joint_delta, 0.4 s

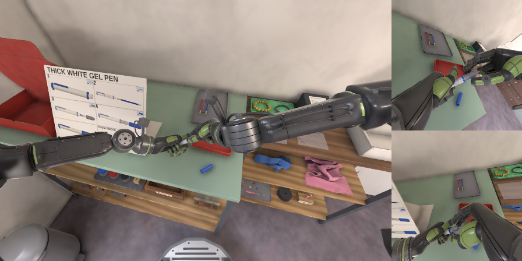R joints 100 34 -112 128 40 -59 159, 433 7 154, 9 72 -69, 87 -39 -29, 19, tips 15 30 125, 24 64 125, 6 64 125, -10 40 66, -22 39 59. L joints 67 49 -96 105 126 -21 23, 406 18 81, -46 -79 -40, -89 38 26, 0, tips 54 -100 78, 23 -46 56, 5 -44 53, -13 -42 46, -29 -44 49. Torso joints 404. Base. Head 0 49. Camera 101 1 570, 66 0 -76, 0 -100 0

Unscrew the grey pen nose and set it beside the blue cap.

R505435595359914402611501t500500500i500500500m501500500r500500500l500500500 L501500499501499501501500t500500500i500499499m500499500r500499499l500499500 B500500500 E500500
